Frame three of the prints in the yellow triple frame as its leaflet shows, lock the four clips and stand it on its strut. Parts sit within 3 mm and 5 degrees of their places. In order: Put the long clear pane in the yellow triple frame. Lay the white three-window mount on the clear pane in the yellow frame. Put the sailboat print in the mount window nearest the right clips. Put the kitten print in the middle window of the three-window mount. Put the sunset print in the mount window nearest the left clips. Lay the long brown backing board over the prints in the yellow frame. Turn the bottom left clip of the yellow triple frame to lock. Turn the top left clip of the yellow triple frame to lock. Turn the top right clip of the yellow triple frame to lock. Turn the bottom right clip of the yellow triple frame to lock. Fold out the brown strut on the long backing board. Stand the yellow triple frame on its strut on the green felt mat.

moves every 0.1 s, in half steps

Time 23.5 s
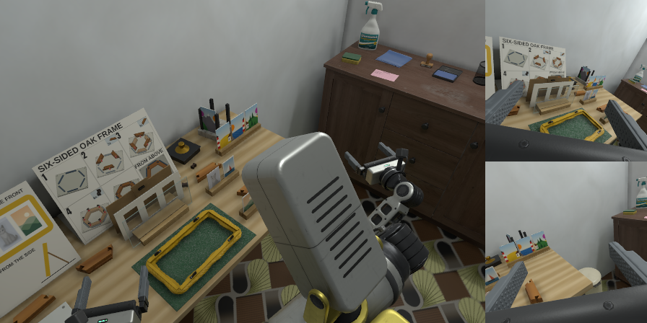C542 R590691473468507595595498532110e561736393 L429671354487507599599491514110e459735296

hold
R500494500 L500494500
R500482500e500482500 L500480500e500482500
R500464500e500464500 L500464500e502464499
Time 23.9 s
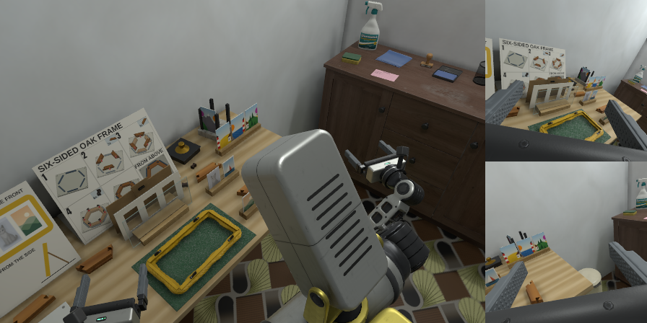C542 R590688473468507595595498532110e562734394 L429667355487507599599491514110e458734296

R500452500e501454502 L500454500e497454499
R500450500e504456507 L500450500e491452501
R500452500e503456505 L500452500e491454501
R500460500e500458500 L500460500e500460500
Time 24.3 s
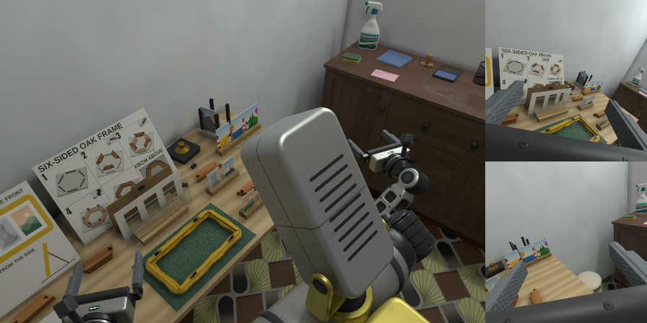C542 R590677473468507595595498532110e562725395 L429657354487507599599491514110e456724296

R500472500e494462490 L500472500e516468500
Re496478489 Le516484500
hold
hold
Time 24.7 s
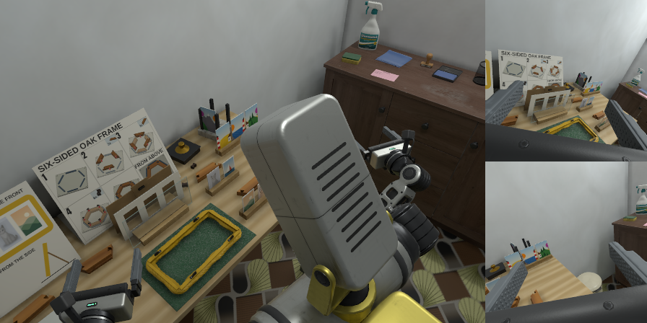C542 R590675473468507595595498532110e561720393 L429655354487507599599491514110e459719296

hold
hold
B500500499
B502500493
B504500481
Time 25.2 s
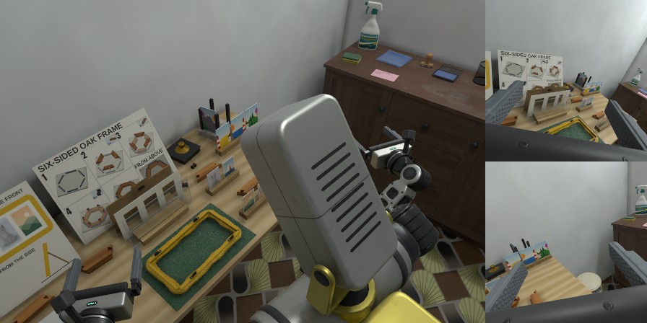C542 R590675472469507595595498532110e562720393 L429655355487507599599491513110e458719297

B507500468
R503500501 L501500502 B510500456
L501500502 B513499447
B515499438
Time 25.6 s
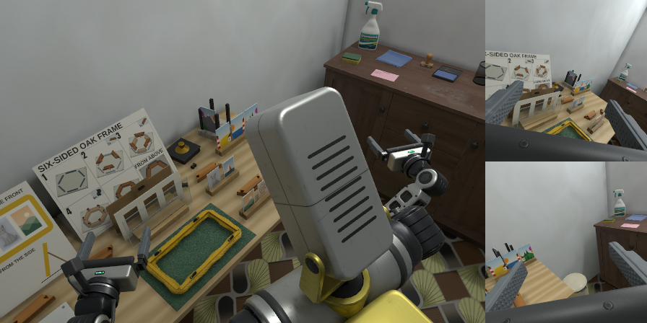C542 R607675469481507598598498519110e569720394 L432655373500507600600491501110e454719311

R502502499 L502500503 B516499431
R502500499 B517499426
B518499424
B518499424
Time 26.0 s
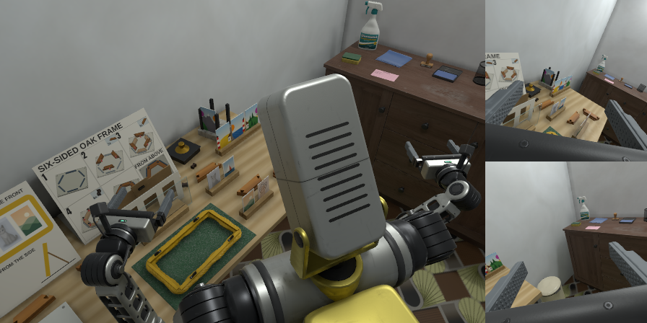C542 R631675459500507600600498500110e580720393 L440655399519507598598491482110e450719337

B517499425
B516498429
B515499436
B513499444
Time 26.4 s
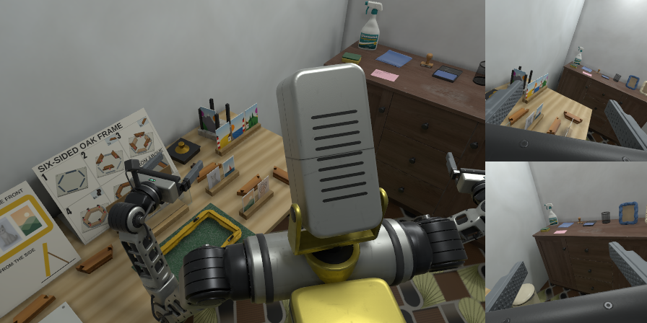C542 R658675441524507597597498476110e591720390 L458655429542507590591491459110e452719363

B510500454
L499498498 B508500465
R498500501 B505500477
L497500499 B503500489
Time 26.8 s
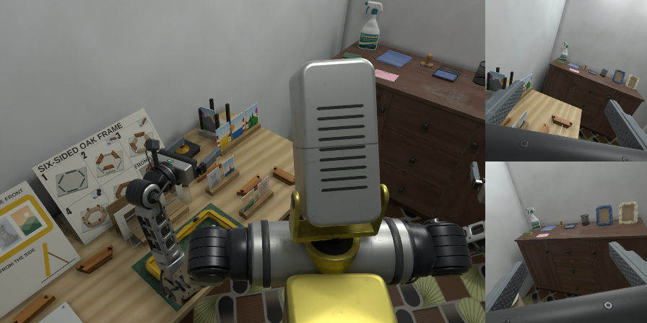C542 R668675431535507594594498465110e596720387 L469654441552507585585491449110e455719376

R498500501 L496500498 B501500502
B502500514
B505500525
R499500503 B508500535
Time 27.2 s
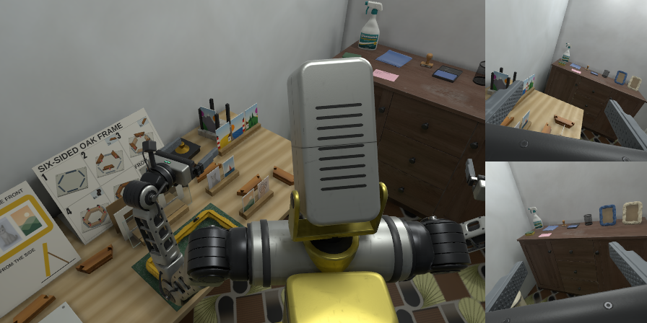C542 R665675436532507595595498469110e594720390 L465654439549506587587491452110e454719374

R498500504 B510500545
L499500498 B511500554
B513501562
R498500501 B514501569
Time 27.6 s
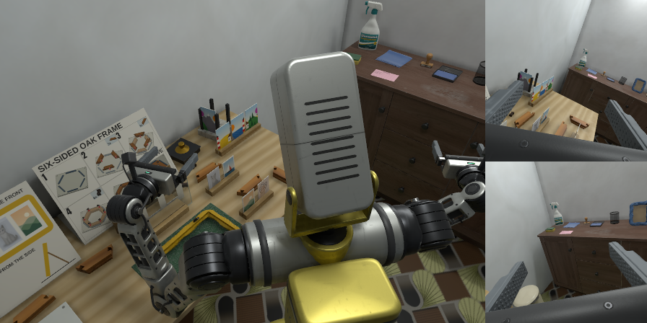C542 R648675460516507598599498484110e585720404 L450654431535507594594491466110e449719365

B515501573
L497500499 B516501576
L499500498 B516501578
B516501579
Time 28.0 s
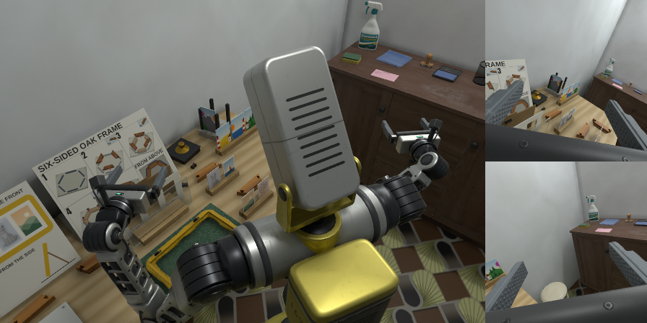C542 R617675490493507600600498507110e569720420 L431654416512507599599491488110e445719351

B516501577
R500500500 B515501573
B514501568
B513501562
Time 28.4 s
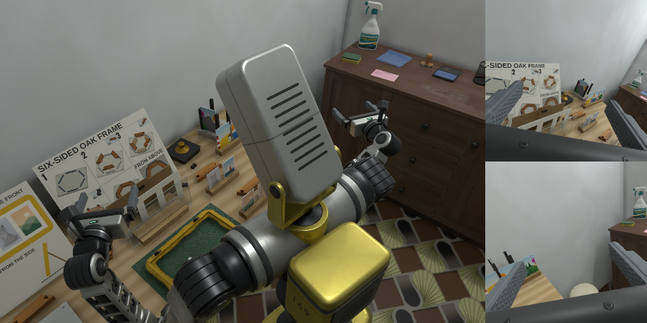C542 R585675508474507596596498526110e550720432 L418655399493507600599491508110e445719337

B511501554
R502500499 L501500502 B509501545
L501500502 B507500535
B505500525
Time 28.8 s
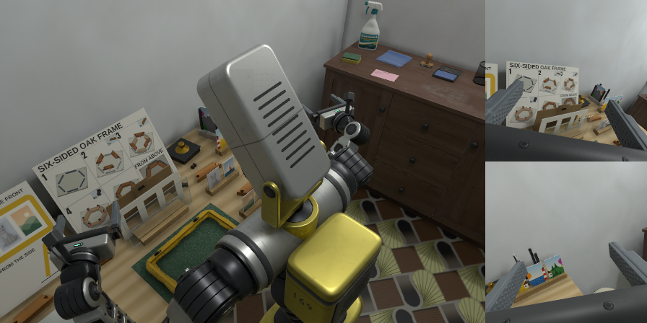C542 R558675518459507591591498541110e537720437 L410655384477507597597491523110e446719329

R503500501 B503500514
R504500500 L501500502
hold
hold
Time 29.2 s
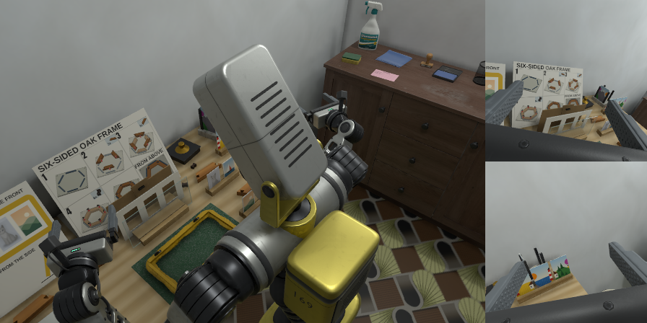C542 R553675520456507590590498544110e535720438 L409655381474507596596491527110e446719327

hold
hold
hold
L502500503500502500500
L505498509501504497500
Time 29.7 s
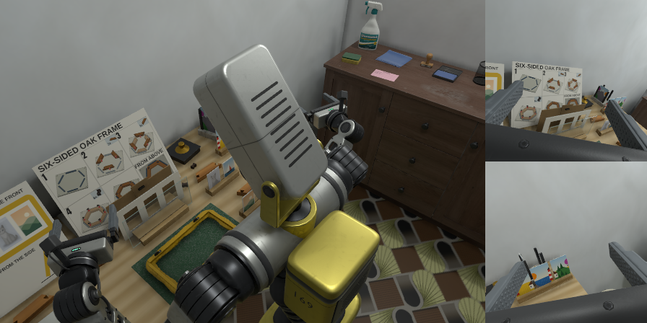C542 R553675520456507590590498544110e535720438 L409655382475507597596491526110e446719327

L511498514500508496500
L517498520500512496500e493496497
L520498525500514493500e492496495
L525498530501518490500e491494496
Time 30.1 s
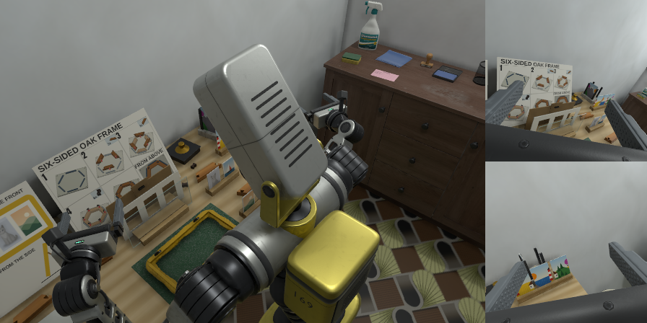C542 R552675520456507590590498544110e535720438 L413654387484507598598486517110e445719327

L530498535500520488500e487494498
L537498539499524487500e485492498
L542500540498526485500e484490496
L548504541496528481500e482490497
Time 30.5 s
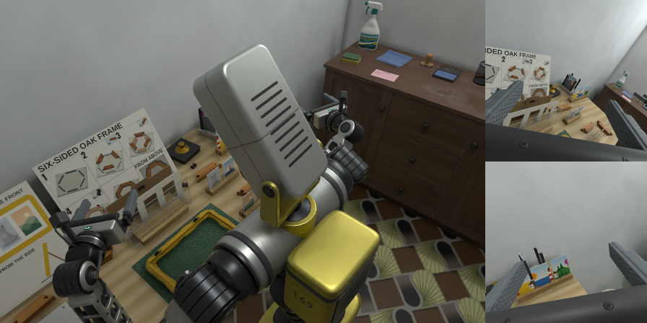C542 R552675520456507590590498544110e535720438 L421654395503509599597476499110e441717327

L553506543494530478500e480488498
L556510543490532476500e479486496
L561514540486534473500e478484494
L566518537484534470500e478484494
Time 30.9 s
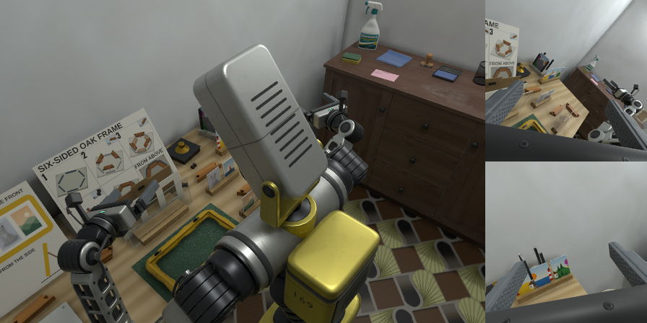C542 R552675520456507590590498544110e535720438 L434657404530515594588456479110e437714326

L570522535481534467500e480484493
L571524532477534465500e478482494
L572524527476536463500e477482497
L573522524477538462500e477482500
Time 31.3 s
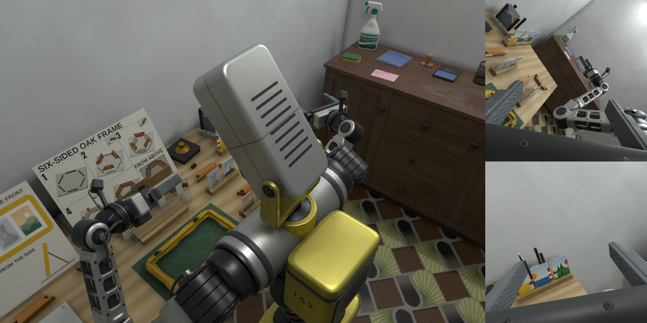C542 R552675520456507590590498544110e535720438 L450662411558518580565431468110e432710325

L572514523479538461500e476480503
L566500521485538460500e476478510
L558484524493538460500e474476518
L548470530500534458500e473474525
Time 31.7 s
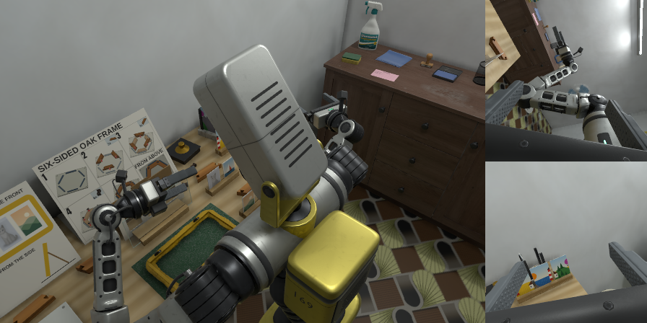C542 R552675520456507590590498544110e535720438 L463661415579507560536414463110e427705328

L532458539505528453500e475472531
L514452550508520451500e475472536
L497454565508508451500e476470538
L477458579502494452500e479470536
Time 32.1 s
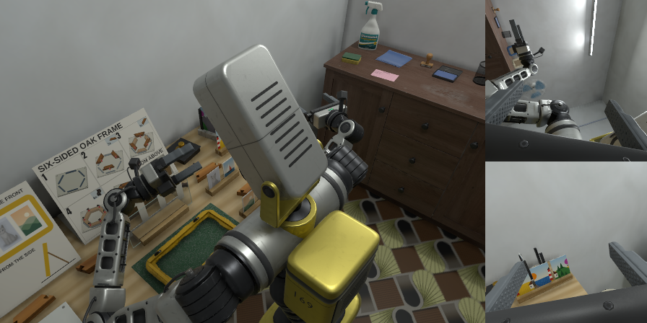C542 R552675520456507590590498544110e535720438 L466651428583471547493410456110e421699336

L458462590496482454500e481470535
L440466599490472452500e485472534
L421474605483464452500e489476532
L407482606476460452500e492478530
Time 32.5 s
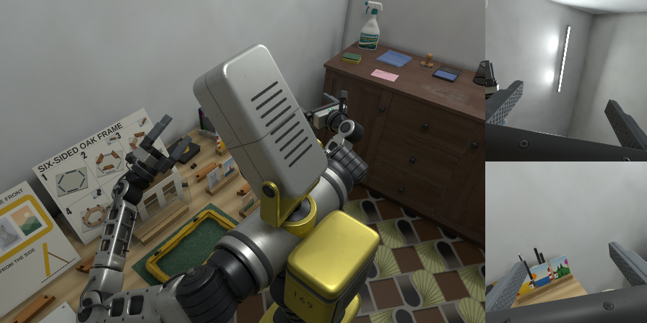C542 R552675520456507590590498544110e535720438 L455645447561453563473412460110e418692344

L401496603468458449500e495482531
L400512594461460451500e499486529
L407528583456464454500e500488528
L422544572453470456500
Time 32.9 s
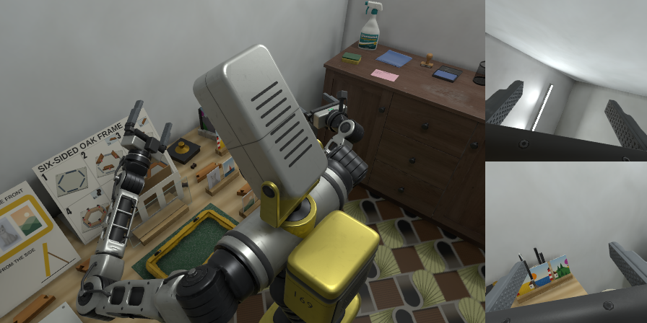C542 R552675520456507590590498544110e535720438 L432649470519463591449417477110e417689350

L440560559449478458500e504492526
L456570547446484460500
L477580535445490466500e502488522
L488586523442494469500e502488522
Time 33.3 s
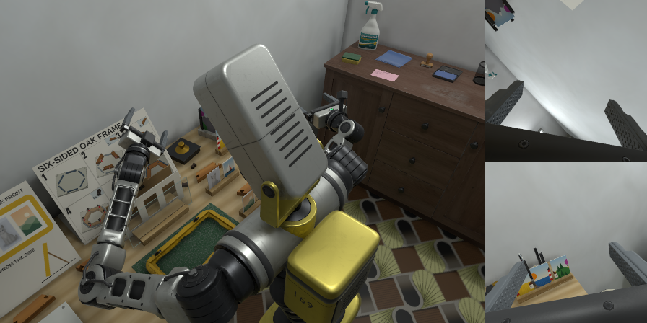C542 R552675520456507590590498544110e535720438 L425663479504494600431427499110e417686355

L500588512441500472500e499482522
L506586499442506476500e497478518
L510584485444508480500e495476515
L512578474446510483500
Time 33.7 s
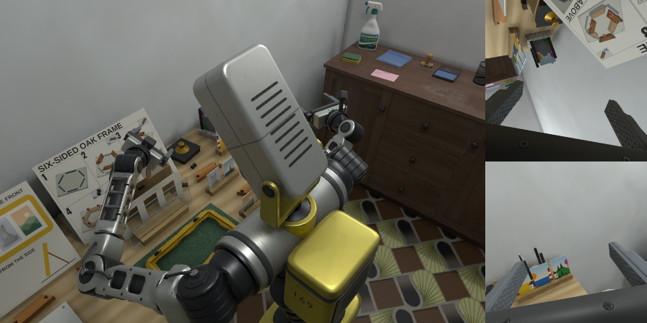C542 R552675520456507590590498544110e535720438 L426684479511540591420450532110e417682359

L509570464447512485500
L504558456450514486500
L501546451455512487500e489468502
L498536450461512489500e488464500
